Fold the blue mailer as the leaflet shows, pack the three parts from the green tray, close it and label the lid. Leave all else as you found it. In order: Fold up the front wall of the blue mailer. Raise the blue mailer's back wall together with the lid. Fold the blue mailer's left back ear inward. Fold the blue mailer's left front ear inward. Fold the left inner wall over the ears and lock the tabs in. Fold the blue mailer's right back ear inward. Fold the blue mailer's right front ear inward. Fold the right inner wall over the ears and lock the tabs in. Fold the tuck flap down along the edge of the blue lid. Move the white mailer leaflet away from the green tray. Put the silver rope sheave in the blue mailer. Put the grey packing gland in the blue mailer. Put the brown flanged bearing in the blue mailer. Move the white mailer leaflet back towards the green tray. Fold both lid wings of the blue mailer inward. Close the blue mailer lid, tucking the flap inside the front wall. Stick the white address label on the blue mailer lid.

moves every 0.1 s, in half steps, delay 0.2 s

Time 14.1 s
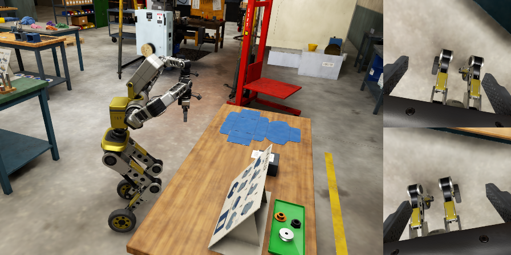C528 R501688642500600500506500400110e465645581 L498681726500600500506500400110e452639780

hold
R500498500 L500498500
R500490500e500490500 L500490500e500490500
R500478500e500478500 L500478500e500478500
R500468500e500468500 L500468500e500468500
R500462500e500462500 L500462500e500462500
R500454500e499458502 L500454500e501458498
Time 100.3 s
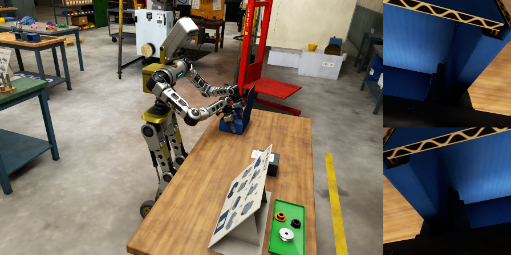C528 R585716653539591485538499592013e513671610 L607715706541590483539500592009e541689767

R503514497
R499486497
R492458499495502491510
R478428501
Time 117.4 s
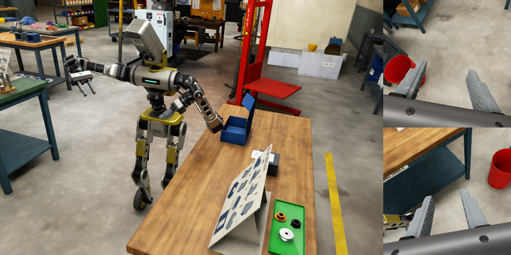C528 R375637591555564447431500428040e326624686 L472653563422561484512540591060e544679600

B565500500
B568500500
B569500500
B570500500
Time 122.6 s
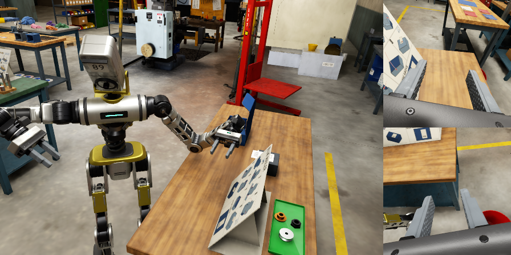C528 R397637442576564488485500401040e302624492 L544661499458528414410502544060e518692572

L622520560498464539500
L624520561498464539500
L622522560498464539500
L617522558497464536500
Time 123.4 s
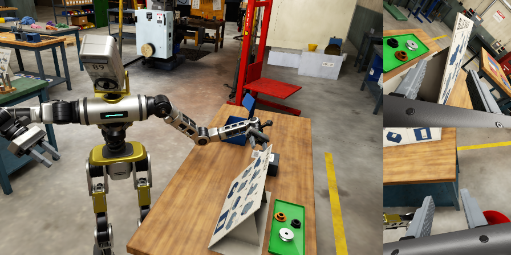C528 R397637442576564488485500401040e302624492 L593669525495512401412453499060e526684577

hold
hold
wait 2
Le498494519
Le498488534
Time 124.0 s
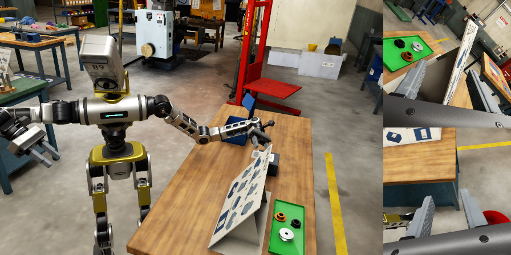C528 R397637442576564488485500401040e302624492 L595670525497512401413451496060e527682577

L502500501e499486537
Le499484537
hold
Le499494513
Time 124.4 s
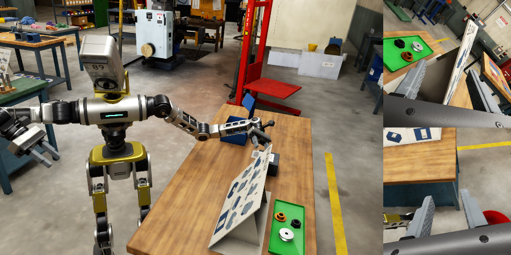C528 R397637442576564488485500401040e302624492 L595670525497512401413451496060e527680583

hold
hold
L495502491500508500500
L487506481500516500500
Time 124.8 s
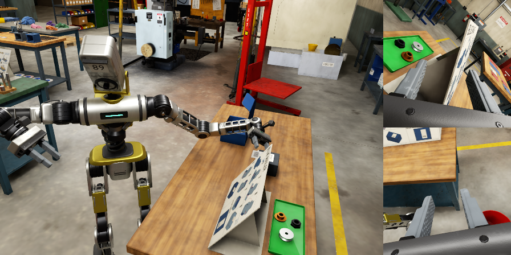C528 R397637442576564488485500401040e302624492 L595670525497512401413451496060e526679587

L480510467500526500500
L474514456500534500500
L473514451500536500500
L475514452502532501500
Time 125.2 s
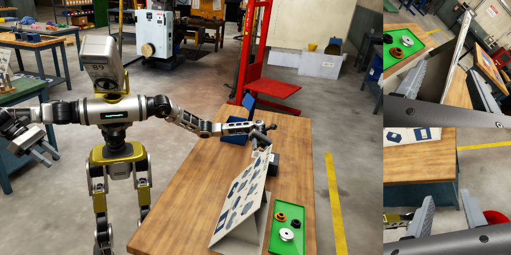C528 R397637442576564488485500401040e302624492 L592672520482512402413451510060e530676584

L481510463502522501500
L486506476500512500460
L493504490500506500460
L499502497500502500461
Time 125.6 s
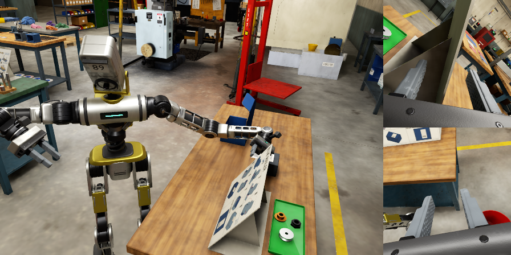C528 R397637442576564488485500401040e302624492 L587674511462512408418451527055e536671575

hold
hold
hold
L487500494
L469500486501502498500
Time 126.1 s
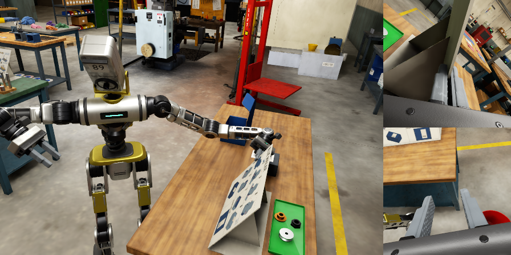C528 R397637442576564488485500401040e302624492 L586674510460512409418450529003e537670573

L448500475501504498500
L429502467500506500500
L421502465500508500500e461542518
L418500464500510500500
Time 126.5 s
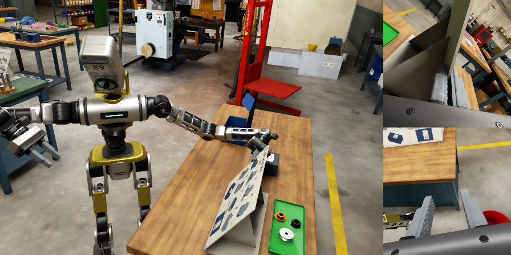C528 R397637442576564488485500401040e302624492 L580674507460512409418451529003e533676576

L416502463
L418500464501508498500
L418500464500510500500
L418502464500510500500
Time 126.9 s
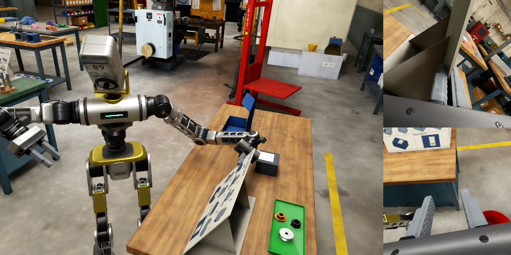C528 R397637442576564488485500401040e302624492 L563674499457512411419450532003e524686579

L420500463500508500500
L419500464500508500500
L418500464500508500500
L419500464498508499500e478514499
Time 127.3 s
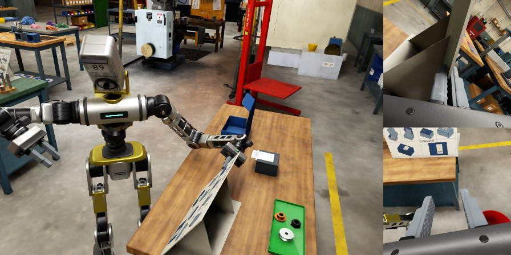C528 R397637442576564488485500401040e302624492 L545674491452513413421451536003e516692579

L421500465497508501500
L425500467499508502500
L444500473498506499500
L462498483498504499500
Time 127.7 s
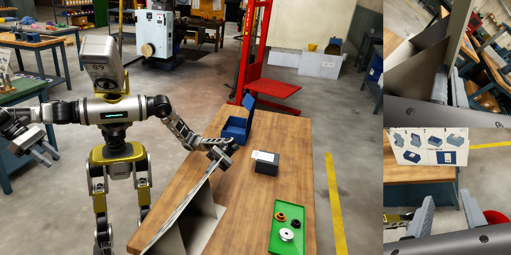C528 R397637442576564488485500401040e302624492 L527674483448513415423450540003e511695579

L480500491
L496500498500502500540
L502500501500502500540
L500500500498502499540
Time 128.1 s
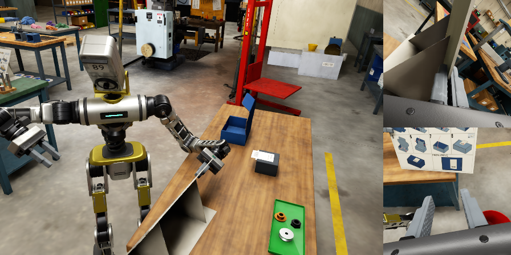C528 R397637442576564488485500401040e302624492 L518674479446513417424451542003e509697578

L500500500498500499524
hold
hold
L502500501
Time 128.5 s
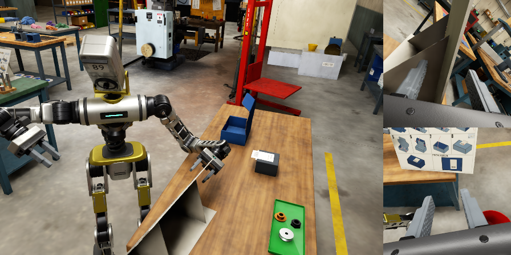C528 R397637442576564488485500401040e302624492 L518674479446512417424451543060e509697578

L505498509500502500500
L512496518500506500500
L522496534500510500500
L532494547500512500500
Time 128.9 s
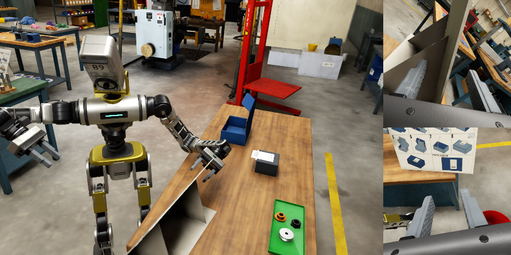C528 R397637442576564488485500401040e302624492 L519674480445512418424451543060e509697578

L537492556500514500500
L543496547503510499512
L570518496515482491500
L598540442527450483500
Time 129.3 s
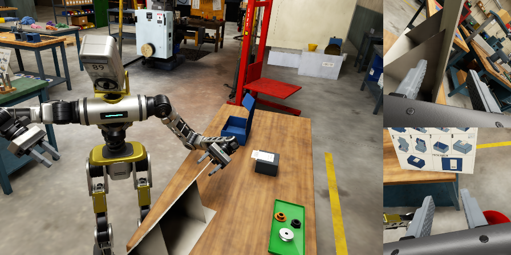C528 R397637442576564488485500401040e302624492 L526673490437512423429451550060e513694580

L611550422531436479500
L615552422534432478500
L617550423534432478500
L616550426533432475500
